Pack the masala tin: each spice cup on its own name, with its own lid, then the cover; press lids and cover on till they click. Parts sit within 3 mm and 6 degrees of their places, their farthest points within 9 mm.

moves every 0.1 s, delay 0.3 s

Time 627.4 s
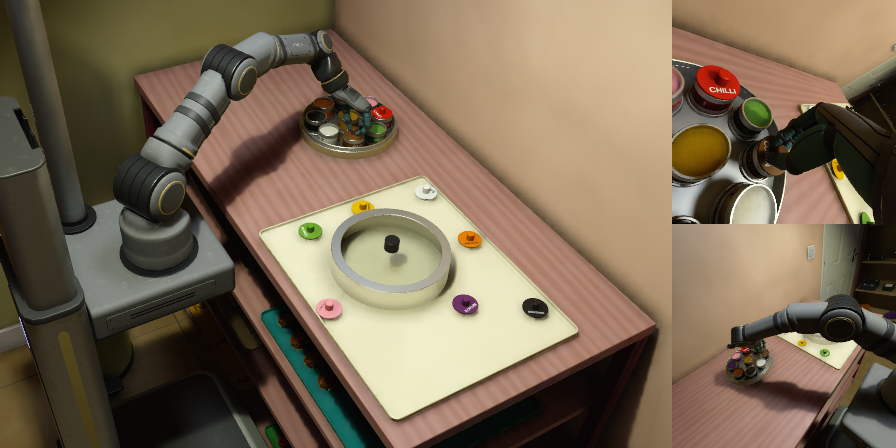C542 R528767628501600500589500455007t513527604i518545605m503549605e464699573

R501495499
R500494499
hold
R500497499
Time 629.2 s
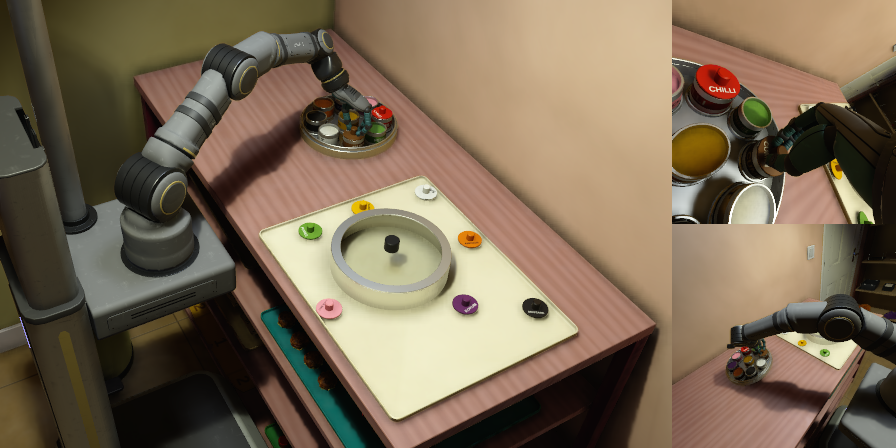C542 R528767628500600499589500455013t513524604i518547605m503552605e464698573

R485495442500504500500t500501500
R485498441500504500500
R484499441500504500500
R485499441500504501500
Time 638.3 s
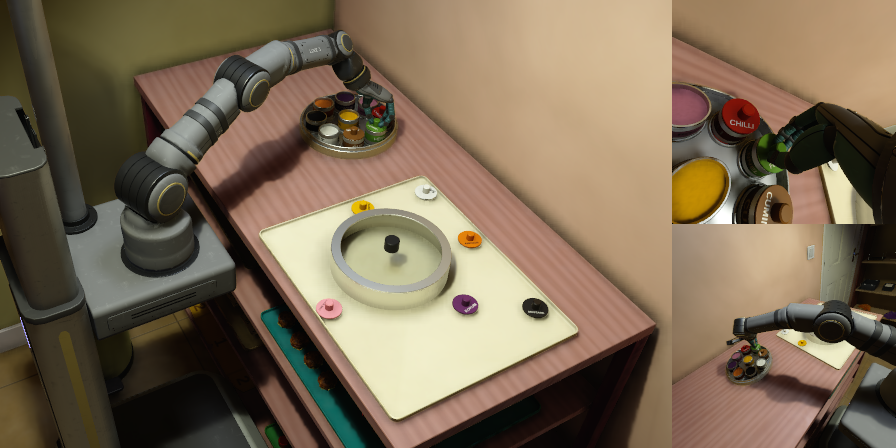C542 R541766635500600500599500489009t513528604i518550605m503550605e469704573

R501500498t500498500i500502500m500502500
R500492494500501500500t500497500i500503500m500503500
R499483486500503500500t500494500i500507500m500506500
R496481469500507499500t500493500i500508500m500507500
R493485452500511498500t500495500e489456474
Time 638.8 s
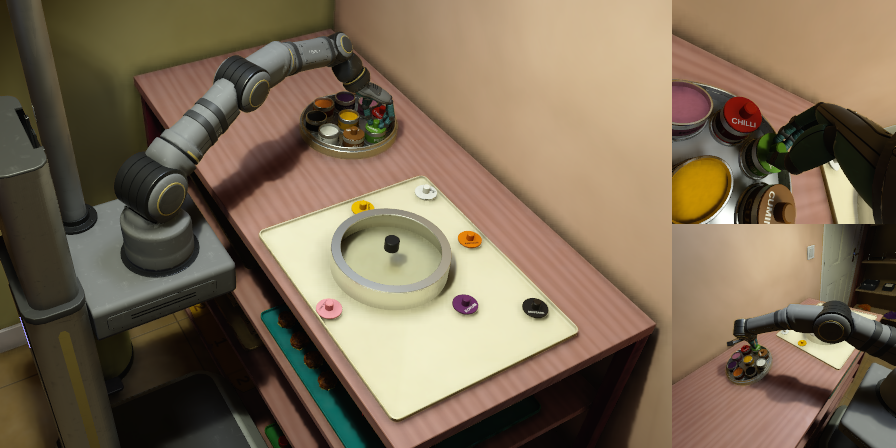C542 R541767635500600500599500489012t513527604i518551605m503552605e469705573

R490491439499513498500m500503500
R490495434499514498500
R489498433499515498500
R490499433499515498500
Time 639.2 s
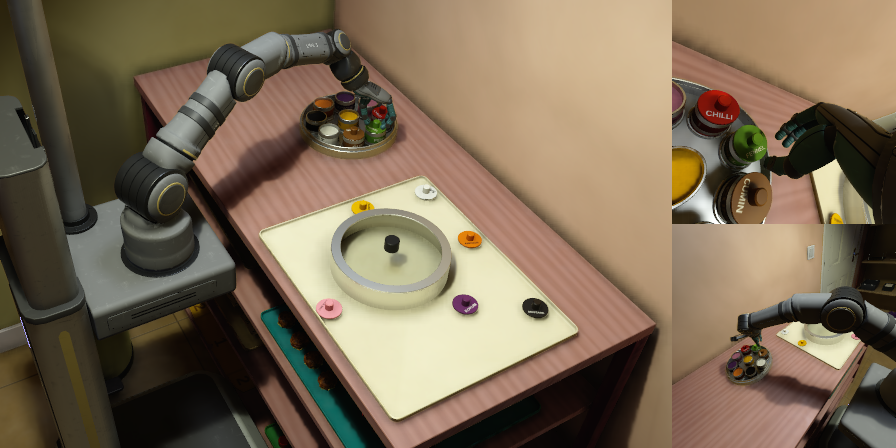C542 R539762626502600500598498482026t513520604i518559605m503559605e467694568

R490500433498515498500
R490500433498515499500
R490500433498515499500
R490500433498515498500
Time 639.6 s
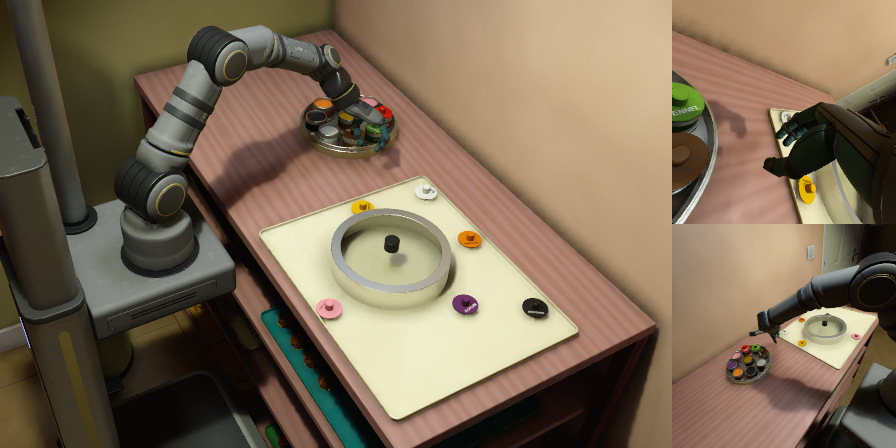C542 R535761603505600499593495465028t513519604i518560605m503560605e460680557

R491500433498515498500
R491500433498515498500
R491500433498514499500
R490500434498514499500
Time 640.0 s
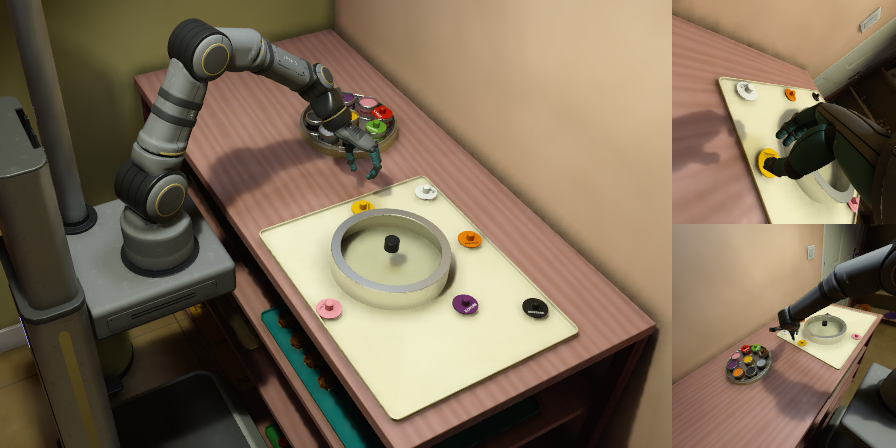C542 R530761579506600496585492448028t513519604i518560605m503560605e454673548

R490500434498514499500
R490500435498515498500
R491500434498515498500
R491500435498515499500
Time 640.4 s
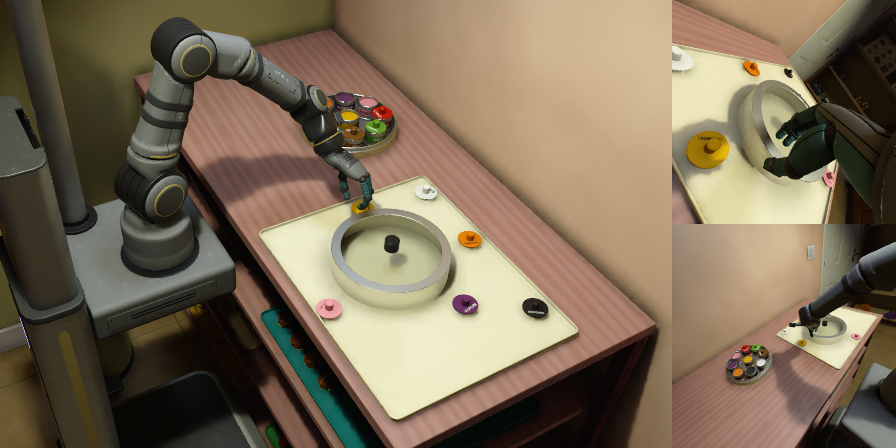C542 R526761555508599493575490434028t513519604i518560605m503560605e448669540

R490502434498515499500
R490505435497514499500
R491510437497514499500
R492514442498513499500
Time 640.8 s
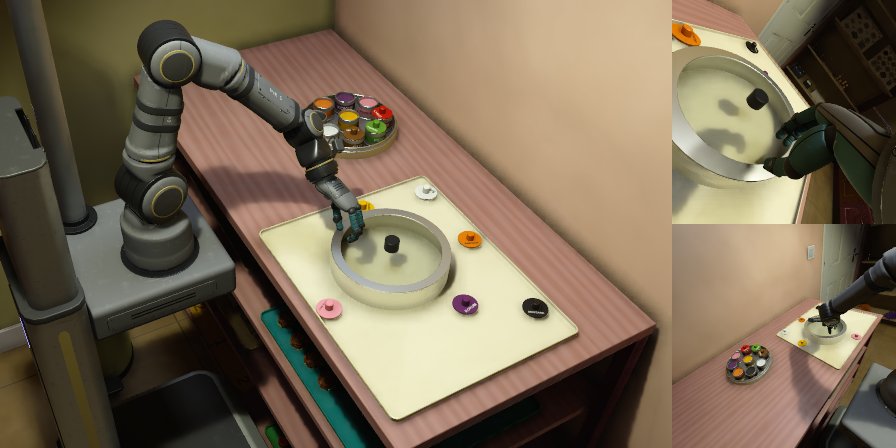C542 R521761531508599490561487422028t513519604i518560605m503560605e444666533

R493518452498511499500
R495518465498508499500
R497512480499505500500
hold
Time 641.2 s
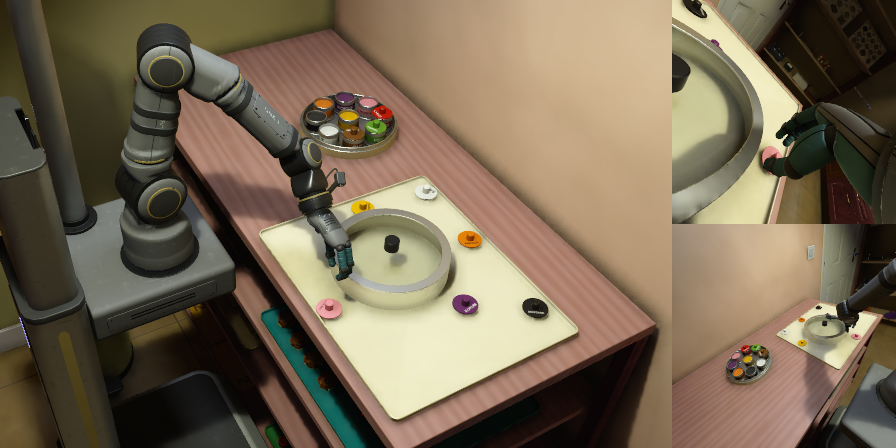C542 R517764508507599486546484413028t513519604i518560605m503560605e444666529

R500501498
hold
hold
hold
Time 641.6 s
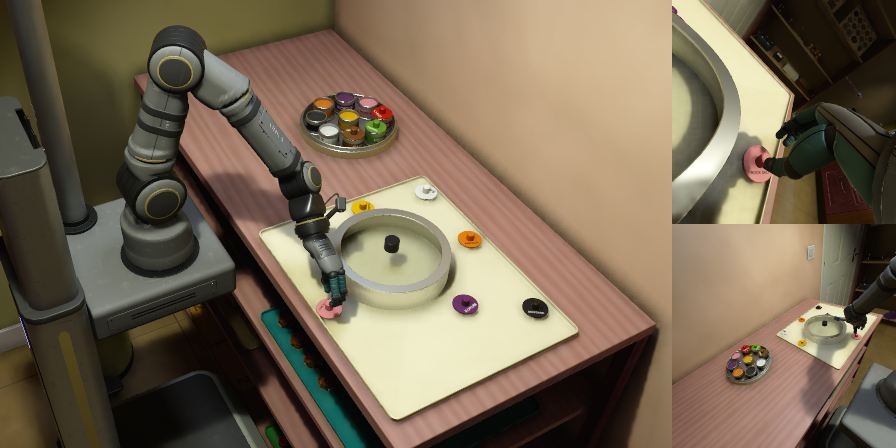C542 R515768499506599484539483410028t513519604i518560605m503560605e448667530

hold
R502500501
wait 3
R500500500
hold
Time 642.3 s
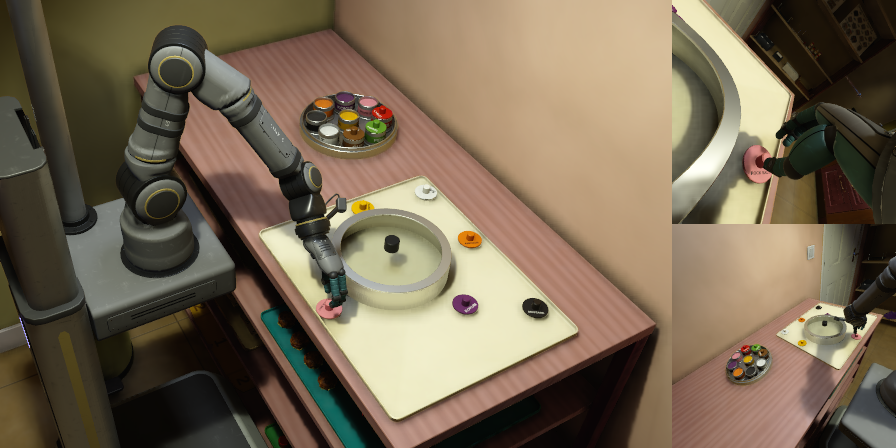C542 R515769499506598484539483410028t513519604i518560605m503560605e449667531

R500502500
R500509500
R499516500t500503500i499497500m500497500
R499518500t500506500i499494500m500495500
R499514501m500495500
R500508500t500505500i500494500m500495500
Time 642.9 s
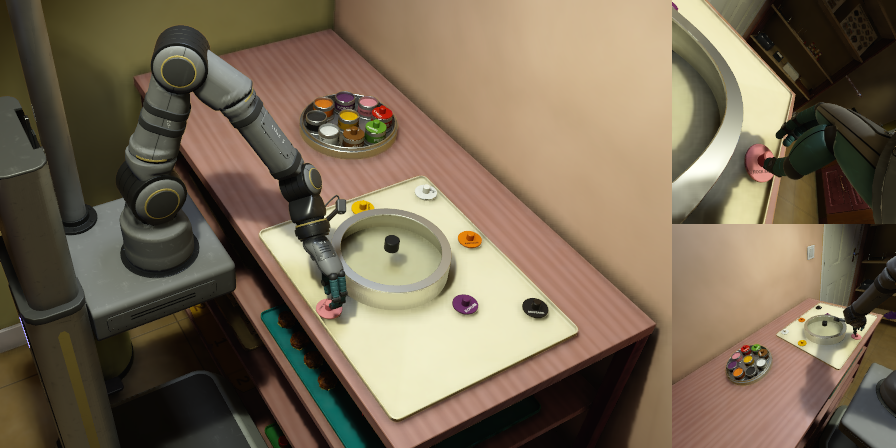C542 R515770499506598484539483410028t513519604i518560605m503560605e450667531

Rt500504500i500494500m500495500
Rt500504500i500494500m500495500
Rt500504500i500494500m500494500
Rt500501500i500499500m500494500
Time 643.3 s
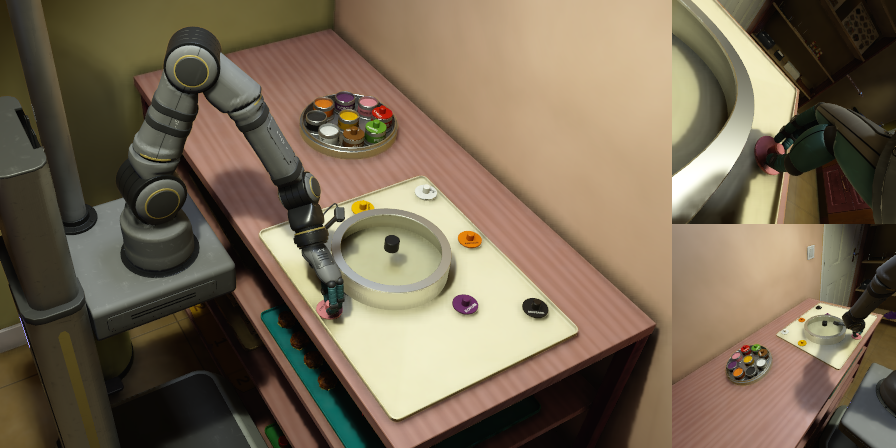C542 R514775499506598484539483410016t513525605i517553606m503554605e454669534

Rt500502499i500497499m500499499
Rt500507498i500494498m500499499
R500500500t501511497i500492497m500498498
R500492500t501512496i499491497m500497498
R501481500
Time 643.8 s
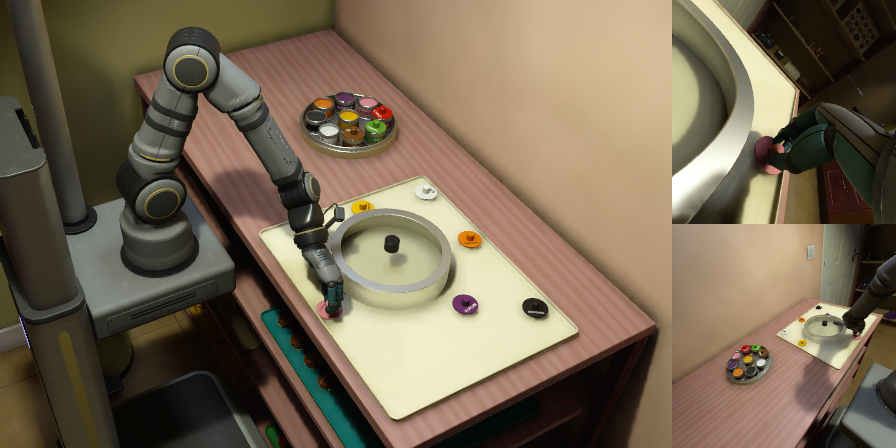C542 R515775499507599484539483410011t513526605i518550606m503549606e454669534

R501467503499498500500t500508498i499494498m501498499
R502458508499496500500
R503460525500491500500
R504469542500486500500t501510497m500497499
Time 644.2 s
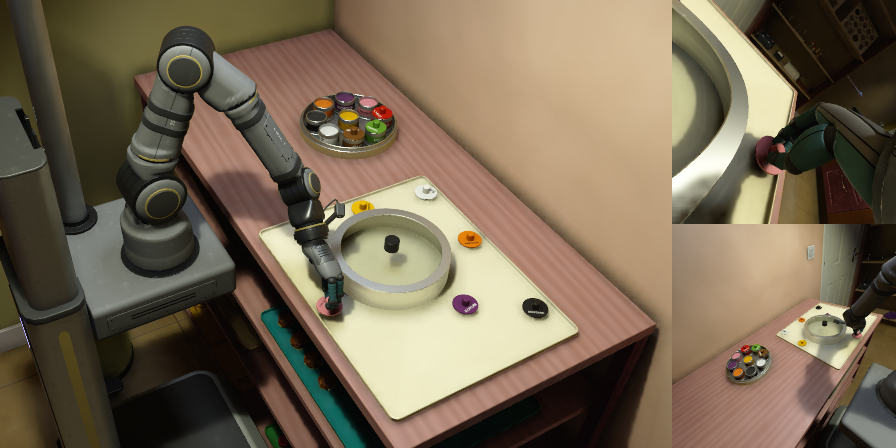C542 R515771499506598484539483410009t513527604i517549606m503549605e451668532

R505481555500483500500t502511497i500493498
R506491561500481500500t502512496i500492497
R507497563500481500500t502510497i500493497
R507500563500481500500t502511497i499492497
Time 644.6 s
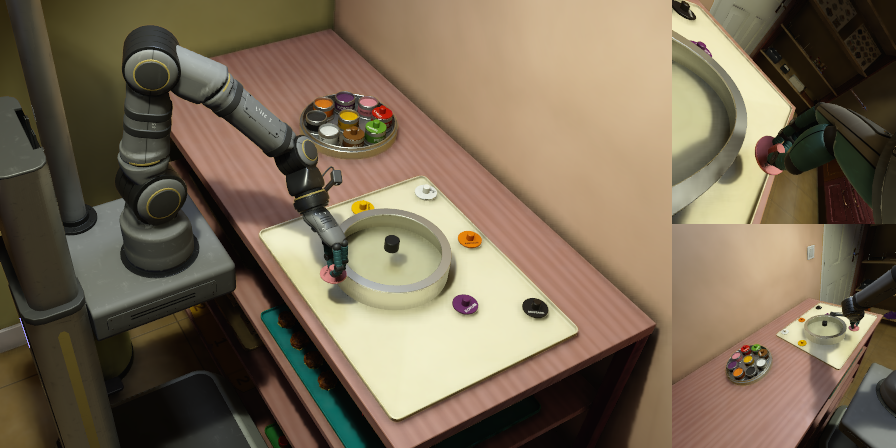C542 R516758509509598485550482415009t512527604i517549606m504549605e439665526

R506500563500481500500m500496499
R506500563501481500500t501510497i499493498
R506500563501481500500t501509498m500497499
R506500562501481500500i500493498
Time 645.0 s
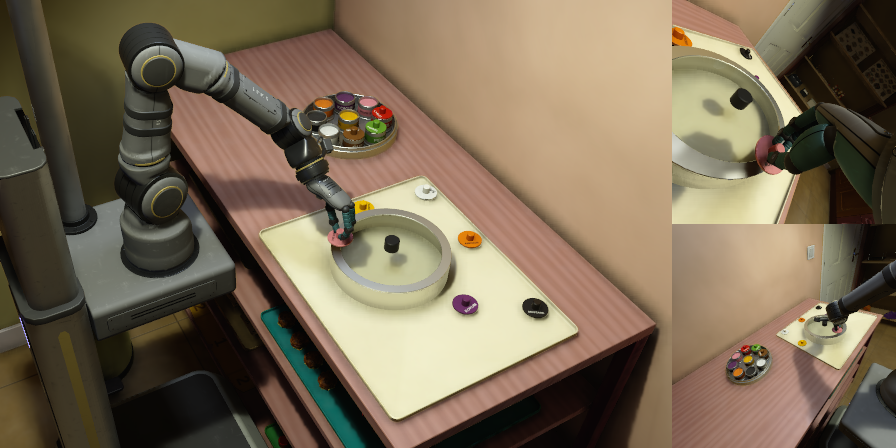C542 R519756532512598486569482430009t513527604i518549605m503549605e438665528

R507500562501481500500t501510497
R507500562500481500500t501512496i500492497
R507500563500481500500i499492497m501497498
R506500562500481500500m501496498
